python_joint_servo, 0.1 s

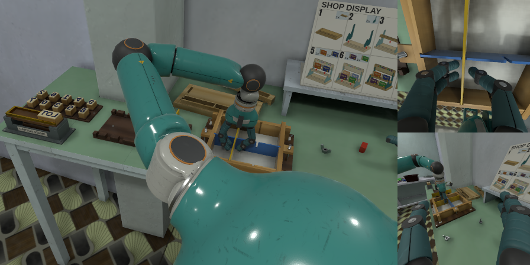R joints 36 46 19 124 108 -64 61, 456 -165 248, 35 93 -7, 94 -35 -1, 126, tips 0 -75 146, 12 74 147, -12 74 147. L joints 108 77 -84 121 -85 83 -14, 430 227 54, 0 8 -100, 15 -99 -8, 16, tips 0 17 146, 12 -16 147, -12 -16 147. Torso joints 421. Base. Camera -293 57 691, 72 29 -63, 40 -91 5
right.servo_j([0.633, 0.796, 0.331, 2.158, 1.880, -1.113, 1.066])
right.gripper.move(0.126)
right.move_thumb(0.000, -0.075, 0.146)
right.move_index(0.012, 0.074, 0.147)
right.move_middle(-0.012, 0.074, 0.147)
left.servo_j([1.889, 1.335, -1.464, 2.108, -1.475, 1.457, -0.242])
left.gripper.move(0.016)
left.move_thumb(0.000, 0.017, 0.146)
left.move_index(0.012, -0.016, 0.147)
left.move_middle(-0.012, -0.016, 0.147)
torso.move(0.421)
base.move(0.000, 0.000, 0.000)

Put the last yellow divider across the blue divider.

left.servo_j([1.911, 1.344, -1.446, 2.106, -1.446, 1.483, -0.248])
left.gripper.move(0.017)
left.move_thumb(0.000, 0.018, 0.146)
